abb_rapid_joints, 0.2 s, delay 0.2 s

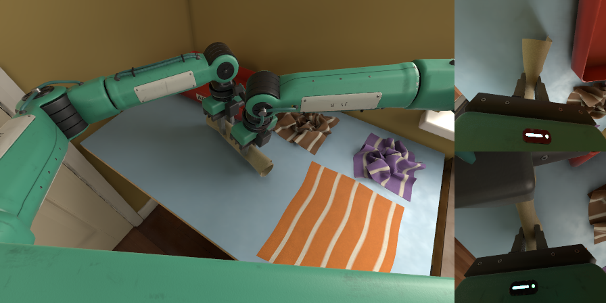R joints 91 25 -102 112 -99 75 -134, 501 -26 73, 8 7 -99, 67 -74 0, 20. L joints 73 23 -77 94 80 -95 -70, 574 40 72, -8 -7 -99, 67 -74 0, 18. Torso joints 552. Base. Head 4 54. Camera 129 5 573, 58 4 -81, 7 -100 0
T_ROB_R: MoveAbsJ [90.8,25.3,-101.6,112.0,-98.6,74.9,-133.8], vmax, fine, tool0;
T_ROB_R: g_MoveTo 19.6;
T_ROB_L: MoveAbsJ [72.8,22.9,-77.3,93.6,80.1,-94.6,-69.5], vmax, fine, tool0;
T_ROB_L: g_MoveTo 18.2;
Set_torso [551.7];
Set_base [0.0,0.0,0.0];
Set_head [4.1,54.0];

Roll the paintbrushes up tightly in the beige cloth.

T_ROB_R: MoveAbsJ [92.2,25.1,-100.3,112.9,-96.8,76.3,-133.1], vmax, fine, tool0;
T_ROB_R: g_MoveTo 16.6;
T_ROB_L: MoveAbsJ [73.9,23.5,-76.3,94.9,81.5,-96.2,-68.8], vmax, fine, tool0;
T_ROB_L: g_MoveTo 16.3;
Set_base [0.2,0.1,0.0];
